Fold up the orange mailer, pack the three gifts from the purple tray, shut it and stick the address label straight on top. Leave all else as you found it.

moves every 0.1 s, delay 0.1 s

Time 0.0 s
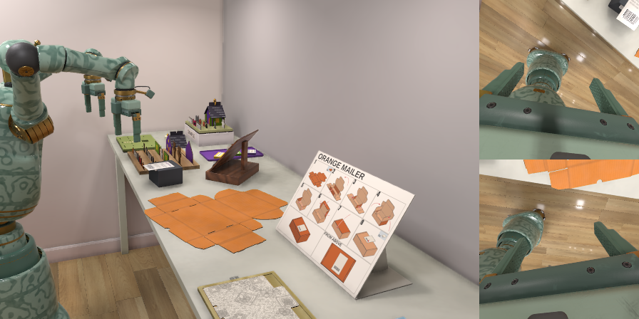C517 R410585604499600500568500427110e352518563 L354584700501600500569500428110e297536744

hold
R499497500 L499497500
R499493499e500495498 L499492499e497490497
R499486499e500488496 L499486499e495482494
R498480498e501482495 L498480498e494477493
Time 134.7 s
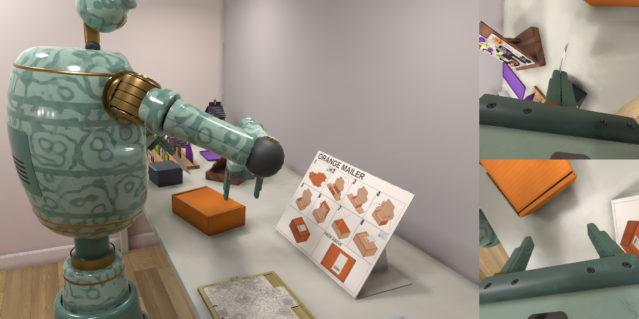C517 R504622568489598514595506532090e516563488 L442611655556575537438567458000e344558665

L530499459500498500500
L531500459
L530500460501498500500
L530500460e554527480
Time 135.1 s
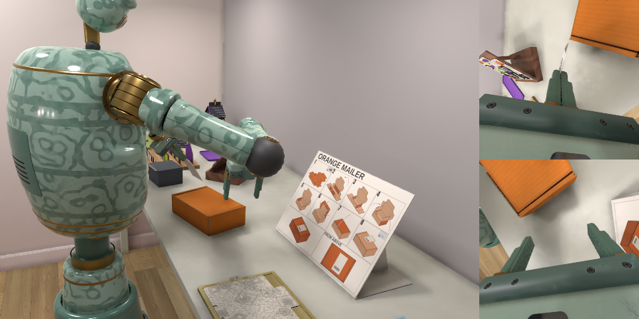C517 R504622568489598514595506532090e516563488 L455611637555575538439567457000e366573662

L530499459500498500500e552523476
L531499459
L530499459500498500500
L531499459
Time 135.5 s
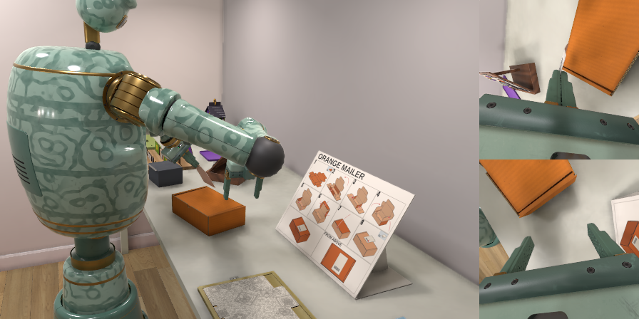C517 R504622568489598514595506532090e516562488 L468611619553575540440567455000e388584651

L530499460500499500500
L528500462500499500500
L517499476500499499500e522502479
hold
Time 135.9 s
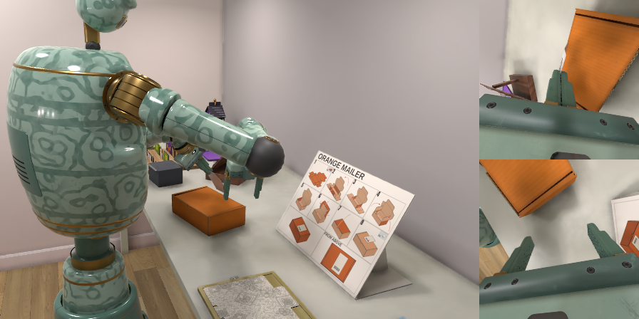C517 R504622568489598514595506532090e516563488 L480611602552575541441566454000e405590634

hold
L499500501
L500502500
L501511500
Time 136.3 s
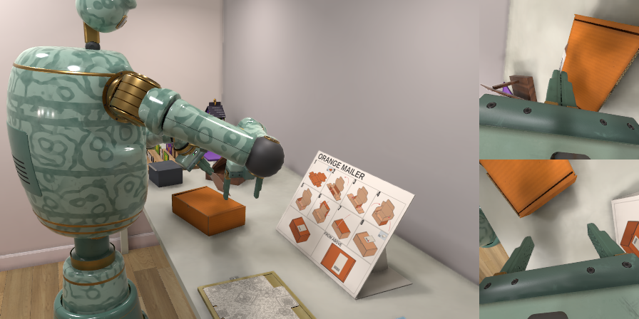C517 R504622568489598514595506532090e516563488 L480611601553574541442567454000e407590632

L500521500
L494523496
L488520490
L486520489
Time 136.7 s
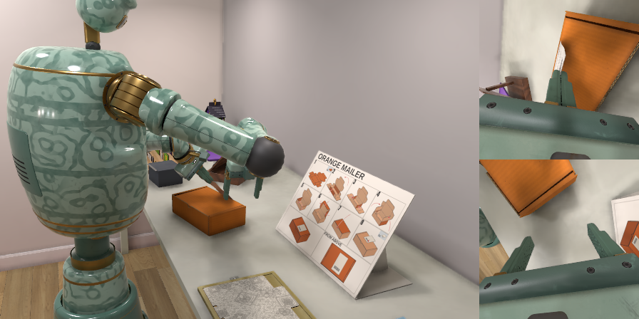C517 R504622568489598514595506532090e516563488 L479620600553574541442567454000e406590633

L487523490
L490522493
L493520494e497502499
L496516496
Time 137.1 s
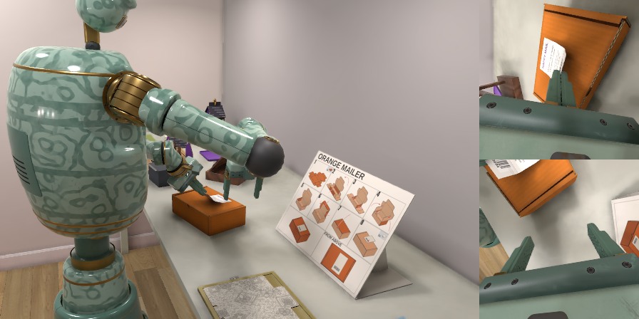C517 R504622568489598514595506532090e516563488 L474629596553574541442567454000e402594631

L498513498500500500510
L499507500500500500509
L501501501499500501506
L502498502496500505500
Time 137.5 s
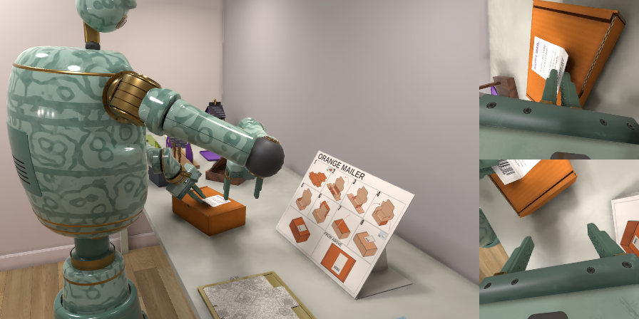C517 R504622568489598514595506532090e516563488 L474634596553574541442567454008e402594631

L502498502492500510536
L502501502487500516500
L501504501483500520500e511490505
L501505500482500522500
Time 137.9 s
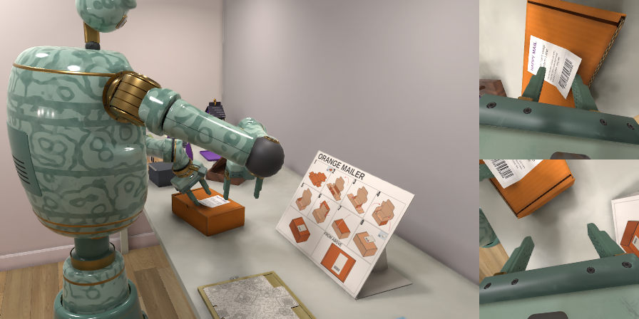C517 R504622568489598514595506532090e516563488 L475634596538588530431548445044e403592632

L501505500482501522500
L500505499481501523500
L498505499482500522500
L498506499486500516500
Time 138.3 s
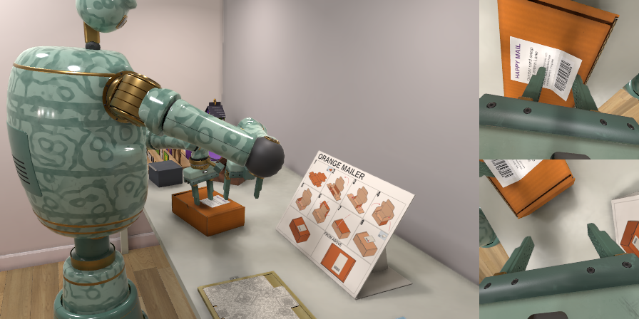C517 R504622568489598514595506532090e516563488 L475636597505600504421506438044e410588633

L498508498492500510500
L496505497496500505500
L493504495498500502514
L492505494
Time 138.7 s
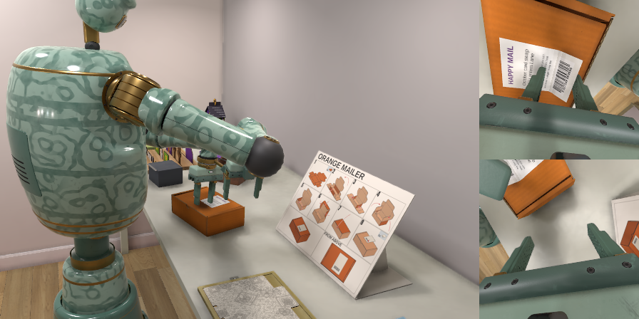C517 R504622568489598514595506532090e516563488 L474637596492599493422489439044e413585631

L492505495499500502519
L493505496
L496504499
L497496500501499499500
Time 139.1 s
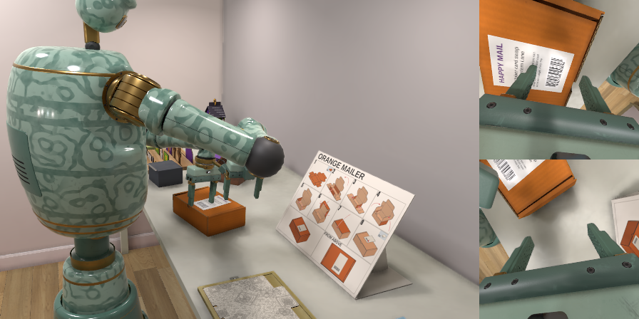C517 R504622568489598514595506532090e516563488 L472637594492599493422489439072e413586632

L500489503503499497500
L515492514505500495500
L527502522505500494500
L521508516503500496500
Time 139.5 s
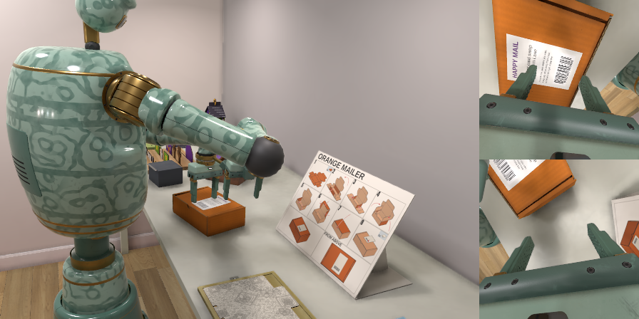C517 R504622568489598514595506532090e516563488 L478635599499600499422498438072e414584632

L508509507
L500510501
L499509500
L499508499
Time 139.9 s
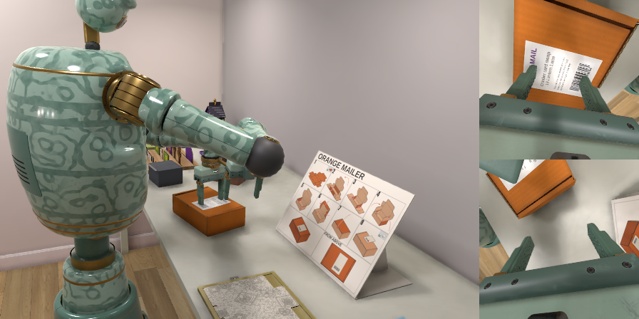C517 R504622568489598514595506532090e516563488 L480638601501600500422500438072e414585631

L499505499
L499490499
L499476499e504492505
L499477500e504493504
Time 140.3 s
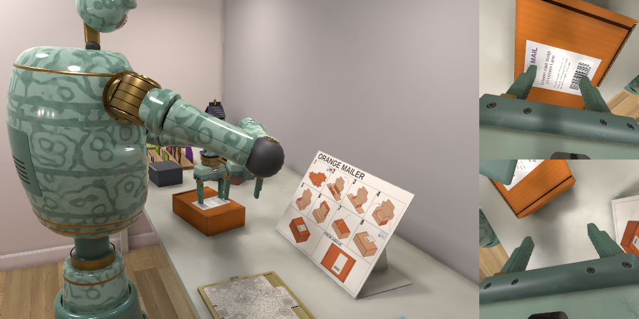C517 R505622568489598514595506532090e516563488 L480635601501600500422501438072e414584632

hold
hold
hold
L488490510500500500518
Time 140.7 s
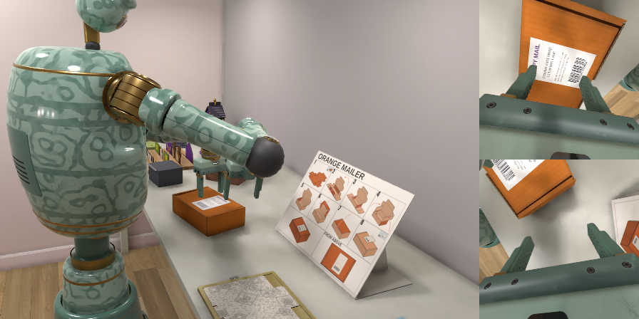C517 R504622568489598514595506532090e516563488 L480631601500600500422500438072e415583633

L475480521
L469476526
L469477526
L469477526
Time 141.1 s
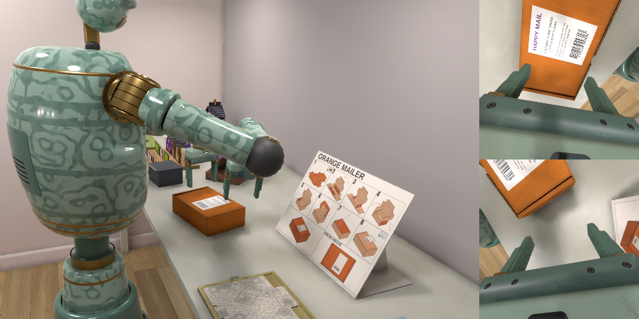C517 R504622568489598514595506532090e516563488 L471623610501600500422501438090e408580642

L471478524
L482486515
hold
L499499500
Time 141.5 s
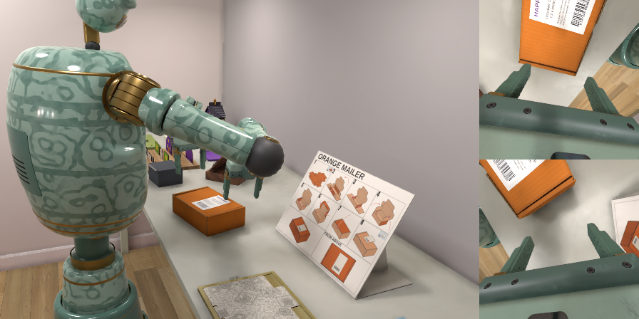C517 R504622568489598514595506532090e516563488 L461616618501600500422500438090e399574653

hold
hold
hold
hold
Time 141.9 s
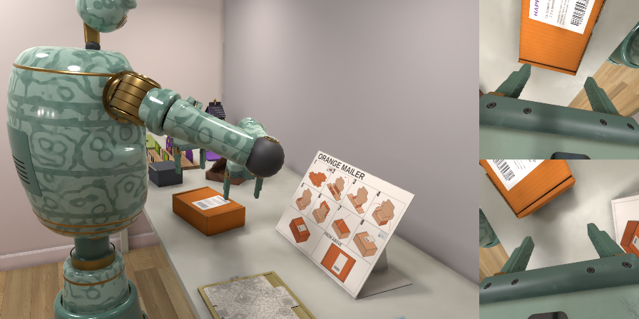C517 R504622568489598514595506532090e516563488 L461616618500600500422500438090e399574654

hold
hold
hold
hold
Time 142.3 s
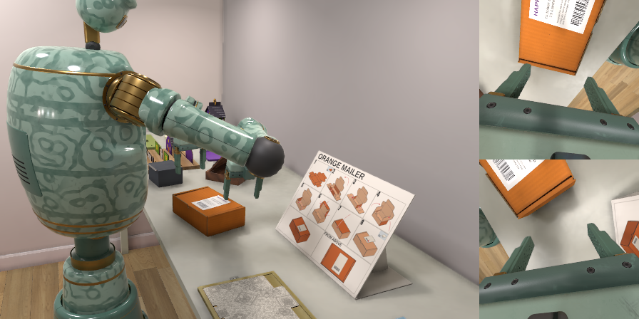C517 R504622568489598514595506532090e516563488 L461616618500600500422500438090e399574654

hold
hold
hold
hold
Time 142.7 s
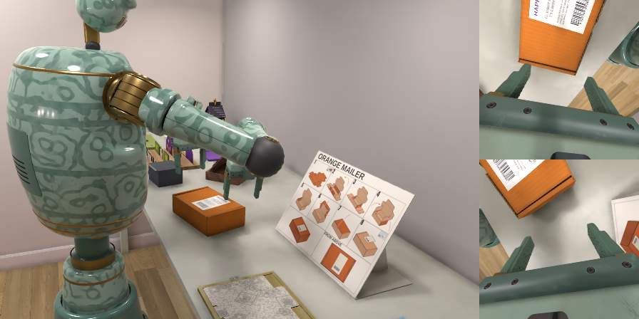C517 R504622568489598514595506532090e516563488 L461616618500600500422500438090e399574654

done
